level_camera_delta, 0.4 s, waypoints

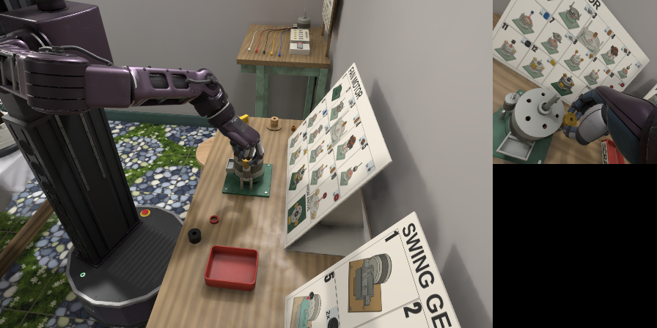R 1 468 596, 0 100 0, 95 0 -31, 17, tips 12 25 104, 20 55 105, 5 54 104, -8 34 49, -18 33 45. Base. Camera 578, 0 63 78, 100 0 0

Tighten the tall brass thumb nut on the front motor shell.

R502498499500599500484t503521493i498489497m500493498r499502498l500501499 B500500500
